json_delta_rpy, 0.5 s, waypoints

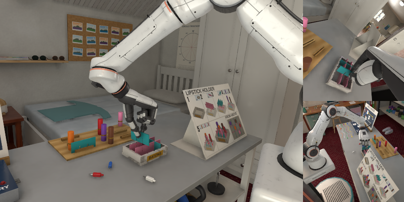R 606 -35 108, -11 -7 -99, -33 -94 11, 0, tips 21 58 176, 23 76 177, 9 64 89, -15 61 80, -31 59 72. Base. Camera 182 628 432, 49 -84 -24, -86 -51 7

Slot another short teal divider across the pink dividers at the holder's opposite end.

{"arm": {"position": {"x": -1.6, "y": -0.7, "z": -7.4}, "rotation": {"roll": 0.3, "pitch": -0.6, "yaw": 0.0}, "thumb": {"thumb_x": 1.8, "thumb_y": 12.1, "thumb_z": -4.1}, "index": {"index_x": 1.8, "index_y": -12.4, "index_z": -4.5}, "middle": {"middle_x": -0.1, "middle_y": -0.6, "middle_z": 0.3}, "ring": {"ring_x": 0.1, "ring_y": -0.2, "ring_z": 0.1}, "little": {"little_x": 0.7, "little_y": -0.3, "little_z": 0.5}}, "base": {"forward": -0.2, "left": 0.2, "turn_left": 0.0}}
